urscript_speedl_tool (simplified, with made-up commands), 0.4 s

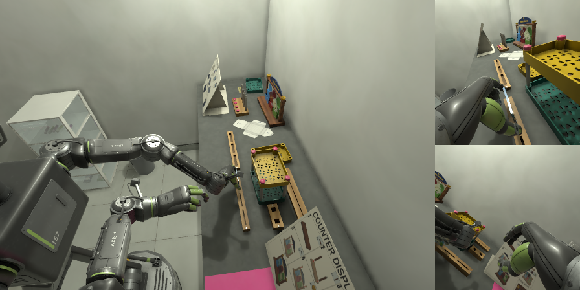R -116 615 377, 57 80 18, 76 -60 25, 39, tips 15 20 124, 23 74 125, 7 74 125, -10 40 66, -21 39 59. L 24 855 645, 44 88 17, 9 14 -99, 57, tips 15 3 124, 15 -96 125, 6 -43 74, -10 -41 64, -21 -39 59. Base. Camera 925, -6 69 72, 100 8 0

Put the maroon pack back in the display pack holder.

right: speedl(in_tool([0.000, 0.000, 0.000, 0.00, 0.00, 0.00]), a=5)
right: rq_move(150)
right: set_thumb([0.000, 0.000, 0.000])
right: set_index([0.000, 0.000, 0.000])
right: set_middle([0.000, 0.000, 0.000])
right: set_ring([0.000, 0.000, 0.000])
right: set_little([0.000, 0.000, 0.000])
left: speedl(in_tool([0.043, -0.017, -0.083, 0.00, 0.00, 0.00]), a=5)
left: rq_move(103)
left: set_thumb([0.000, 0.000, 0.000])
left: set_index([0.000, 0.000, 0.000])
left: set_middle([0.000, 0.000, 0.000])
left: set_ring([0.000, 0.003, 0.005])
left: set_little([0.000, 0.000, 0.000])
set_base([0.000, 0.000, 0.000])
